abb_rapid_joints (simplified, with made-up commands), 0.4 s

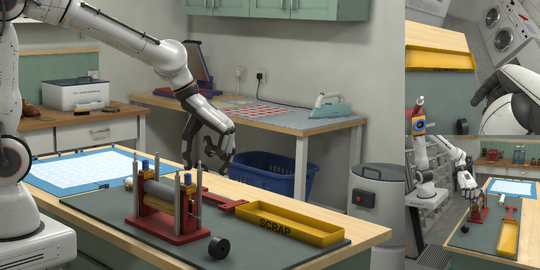R joints 23 -4 120 -24 43 16, 517 -196 241, -10 11 -99, 75 -65 -15, 44, tips 21 22 177, 22 111 178, 9 62 105, -14 57 94, -30 55 85. Torso joints 578. Base. Camera -561 -1324 660, 67 71 -21, 73 -68 1
MoveAbsJ [22.6,-4.2,120.2,-24.5,43.1,16.1], v10, fine, tool0;
g_MoveTo 43.6;
Set_thumb [21.2,21.6,176.7];
Set_index [21.6,110.8,178.0];
Set_middle [8.9,62.2,105.2];
Set_ring [-13.8,57.0,93.9];
Set_little [-30.3,55.3,84.9];
Set_torso [577.7];
Set_base [0.0,0.0,0.0];

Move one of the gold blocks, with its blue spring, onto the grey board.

MoveAbsJ [6.9,0.4,114.0,-54.9,68.0,51.5], v400, fine, tool0;
Set_thumb [21.0,21.4,176.7];
Set_index [21.7,110.2,178.0];
Set_middle [8.9,62.2,105.4];
Set_ring [-13.8,57.1,93.1];
Set_little [-30.1,55.3,85.0];
